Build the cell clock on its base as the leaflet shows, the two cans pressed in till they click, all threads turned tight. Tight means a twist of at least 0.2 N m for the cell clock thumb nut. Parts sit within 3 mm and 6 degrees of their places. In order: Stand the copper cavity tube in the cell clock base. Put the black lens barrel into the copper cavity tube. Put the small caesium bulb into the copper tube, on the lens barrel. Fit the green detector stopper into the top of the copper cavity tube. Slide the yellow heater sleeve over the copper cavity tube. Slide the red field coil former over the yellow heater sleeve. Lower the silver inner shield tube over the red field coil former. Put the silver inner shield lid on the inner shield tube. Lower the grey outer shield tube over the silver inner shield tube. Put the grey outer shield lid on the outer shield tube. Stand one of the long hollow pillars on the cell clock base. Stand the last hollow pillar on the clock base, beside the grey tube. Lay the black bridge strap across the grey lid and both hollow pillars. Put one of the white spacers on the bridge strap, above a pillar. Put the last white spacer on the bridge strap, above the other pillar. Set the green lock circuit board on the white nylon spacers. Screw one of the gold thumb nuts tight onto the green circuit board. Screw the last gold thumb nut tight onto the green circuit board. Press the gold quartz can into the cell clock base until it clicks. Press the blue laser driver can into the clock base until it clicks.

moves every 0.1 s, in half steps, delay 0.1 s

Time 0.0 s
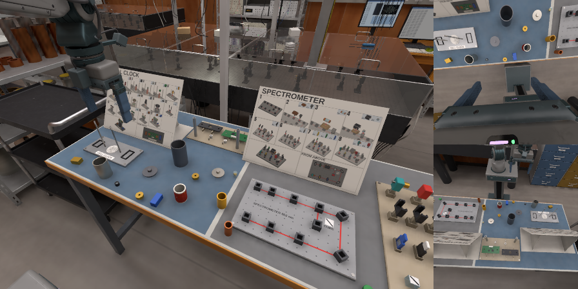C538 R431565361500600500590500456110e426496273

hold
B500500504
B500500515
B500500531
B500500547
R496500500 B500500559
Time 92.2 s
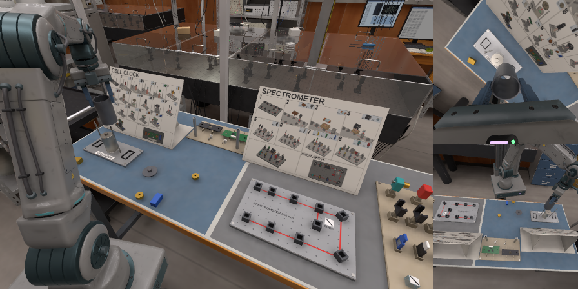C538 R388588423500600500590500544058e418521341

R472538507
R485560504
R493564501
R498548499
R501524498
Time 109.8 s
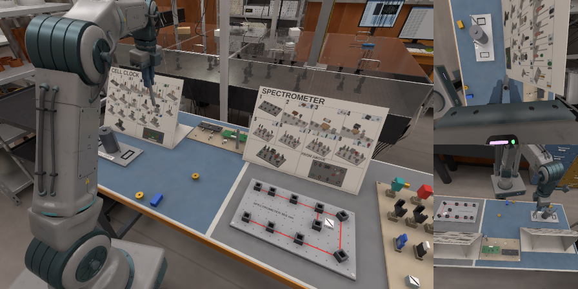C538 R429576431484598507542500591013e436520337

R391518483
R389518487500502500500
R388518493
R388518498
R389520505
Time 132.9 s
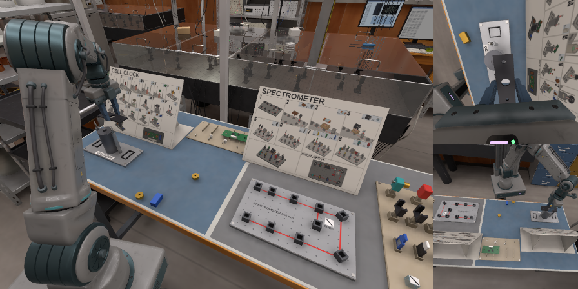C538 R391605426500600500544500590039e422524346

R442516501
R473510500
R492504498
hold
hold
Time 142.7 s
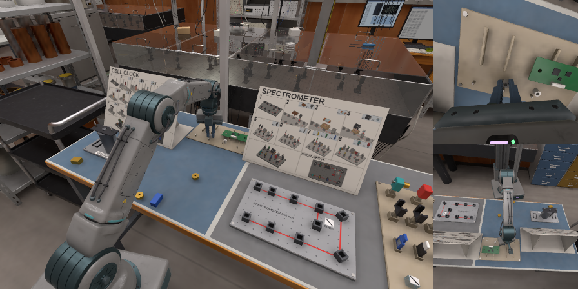C538 R489644445500600501599500489012e457564365

R493424497
R485406490
R474392485
R463392480
R453394478
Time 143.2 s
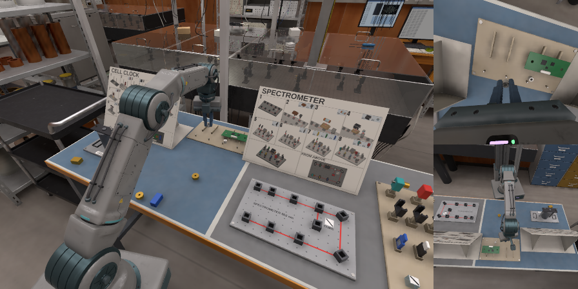C538 R485622443500600501599500489012e452557360

R443402475
R431416472
R422434467
R413458465497498501500
R404478465
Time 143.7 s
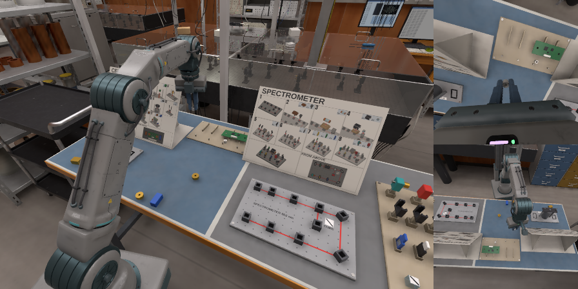C538 R469601436500600501599500490012e442545350

R396496468499498502500
R390502470
R386506474
R384508478500498500500
R384508482
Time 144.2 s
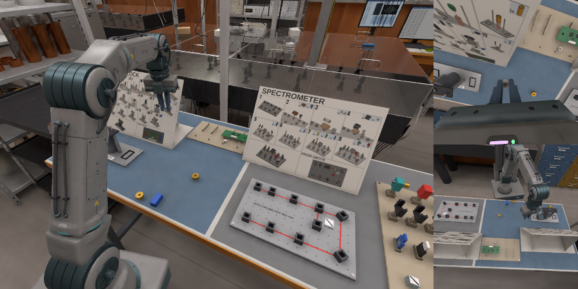C538 R441600428500600500600501491012e431538339

R384506487
R384506493
R384506498500498500500
R384506502
R385508505501498503500
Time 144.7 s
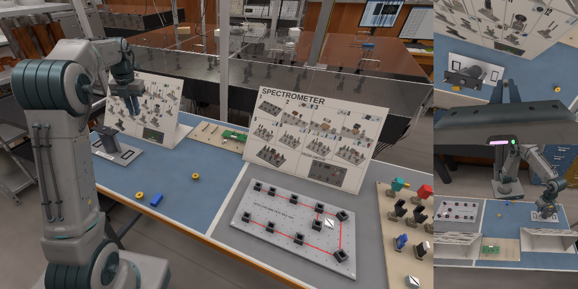C538 R411602426500600500600500492012e423537338

R383508508501498503500
R385508514
R387510519
R393512520
R414514517500498500500
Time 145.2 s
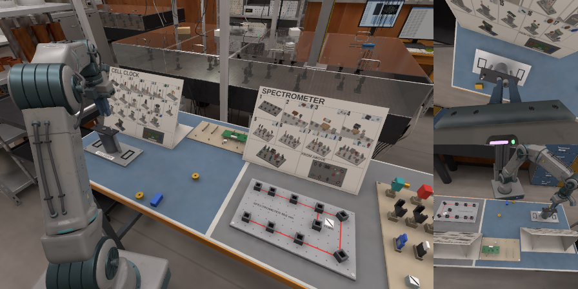C538 R382604429499600500600501493012e413542347

R443512513
R472508507
hold
hold
hold
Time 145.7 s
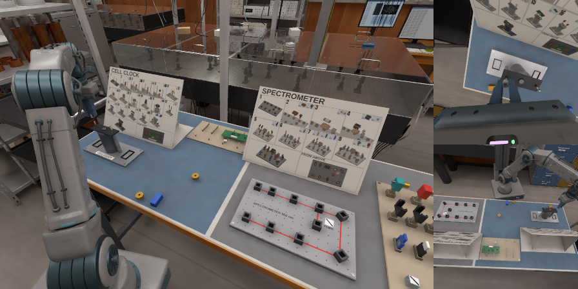C538 R371606431499600501600501494012e409545350

hold
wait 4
R503510495
R503518488
R503522490502500501500
R500520496
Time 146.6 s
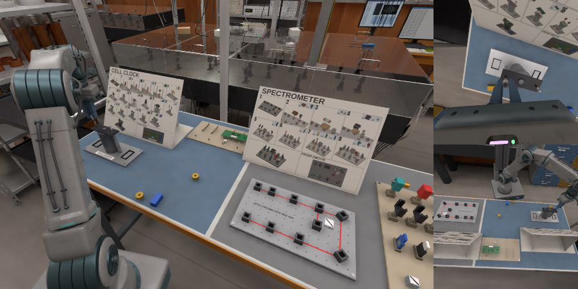C538 R372608430499600500600501494012e410544349

R500526500
R499532502
R500532500
R500528500
hold
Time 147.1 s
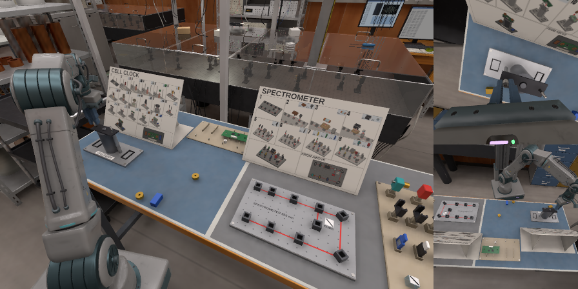C538 R372615429499600501600501494012e410544349

R500506500
hold
hold
R500502500500500500510
R500502500500500500508
hold
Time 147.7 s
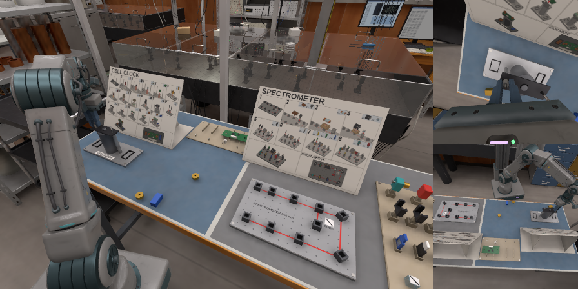C538 R372617429499600501600501494023e410544349

hold
R500488500
R500472500
R505456498
R513450495
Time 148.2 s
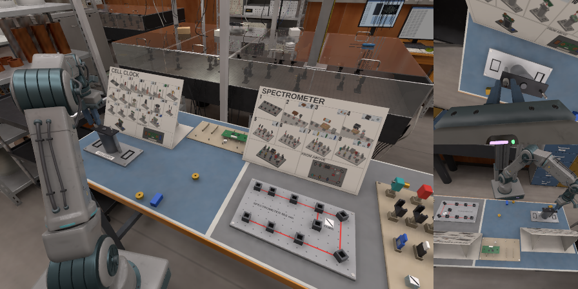C538 R372614429499600501600501494021e410544349

R536458490500504500500
R563478484500506500500
R590494479498508499500
R602504476498510499500
R606512477500512500509
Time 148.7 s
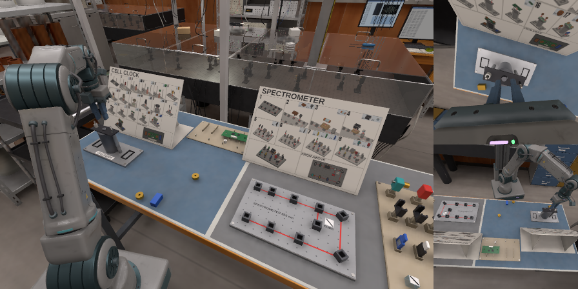C538 R389607425499600501599501489021e417538341

R610516479500512500500
R610518484500512500500
R608520487498512499500
R609520490498512499500
R610520493500514500500
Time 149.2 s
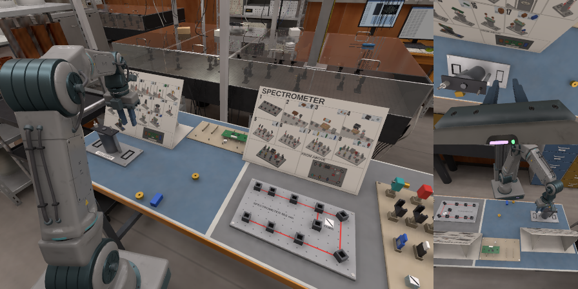C538 R414611422499600501598501479030e423535335

R608520496500514500500
R607522498500514500500
R609522503498514499500
R611522504498514499500
R609522508501514498500
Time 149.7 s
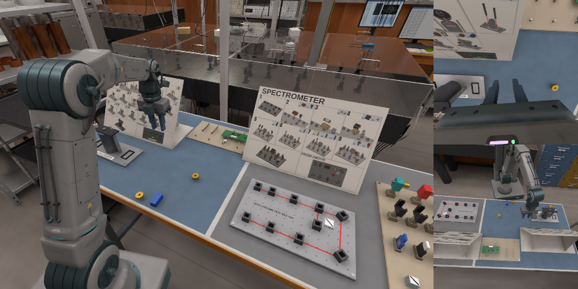C538 R445617422499600500594501466030e432536337

R608526511501512498500
R606526515500512500500
R607528518500514500500
R606528520500514500500
R602530522501512498500
